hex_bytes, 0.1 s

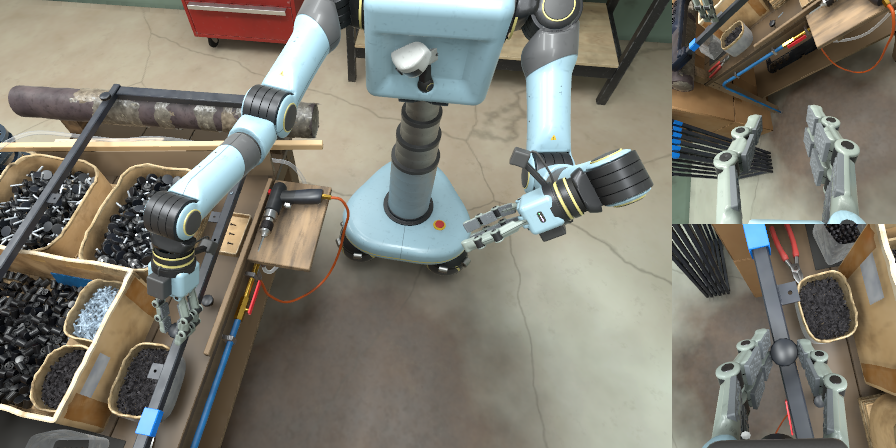R -331 723 246, -21 84 -50, -93 -1 36, 27. L 194 643 370, -78 62 -4, 38 53 76, 44. Camera 938, -5 84 54, 100 6 0

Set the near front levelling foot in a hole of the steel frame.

7F1801818800800800D4780080080080080080092A
